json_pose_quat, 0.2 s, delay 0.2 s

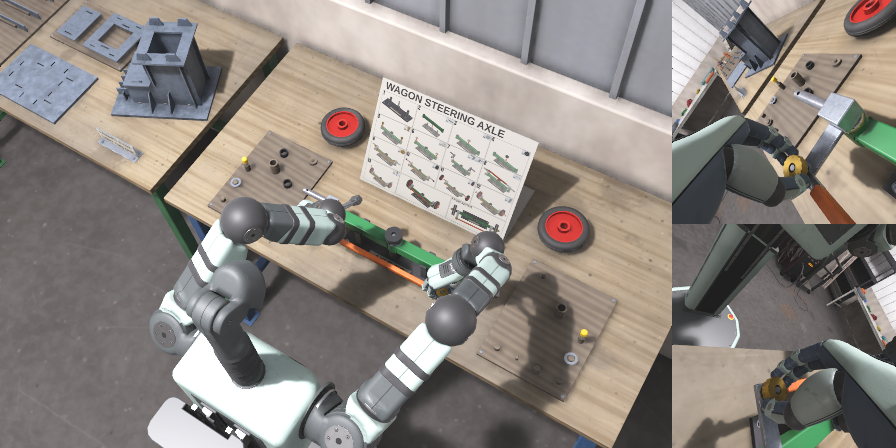R 484 -185 112, 5 2 -100, -63 78 -2, 20, tips 11 23 104, 20 55 105, 5 56 105, -8 34 50. L 487 177 115, 4 1 -100, -17 -99 -2, 20, tips 14 -21 104, 20 -53 106, 5 -54 105, -9 -34 51. Base. Camera -189 -553 1743, 37 36 -86, 55 -83 -11
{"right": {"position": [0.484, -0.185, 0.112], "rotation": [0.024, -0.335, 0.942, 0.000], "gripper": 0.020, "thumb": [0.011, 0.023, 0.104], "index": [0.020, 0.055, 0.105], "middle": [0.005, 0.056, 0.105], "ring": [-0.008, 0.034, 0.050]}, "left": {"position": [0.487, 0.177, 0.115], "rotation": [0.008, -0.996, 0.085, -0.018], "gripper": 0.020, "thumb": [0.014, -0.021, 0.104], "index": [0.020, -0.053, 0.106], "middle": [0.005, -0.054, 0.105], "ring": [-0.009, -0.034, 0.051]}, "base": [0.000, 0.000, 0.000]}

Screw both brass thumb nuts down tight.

{"right": {"position": [0.485, -0.184, 0.113], "rotation": [0.024, -0.033, 0.999, 0.008], "gripper": 0.005, "thumb": [0.015, 0.039, 0.100], "index": [0.019, 0.047, 0.103], "middle": [0.005, 0.048, 0.103], "ring": [-0.008, 0.035, 0.047]}, "left": {"position": [0.486, 0.179, 0.113], "rotation": [0.010, -0.868, 0.497, -0.014], "gripper": 0.004, "thumb": [0.013, -0.040, 0.099], "index": [0.019, -0.044, 0.103], "middle": [0.005, -0.047, 0.102], "ring": [-0.009, -0.035, 0.047]}}
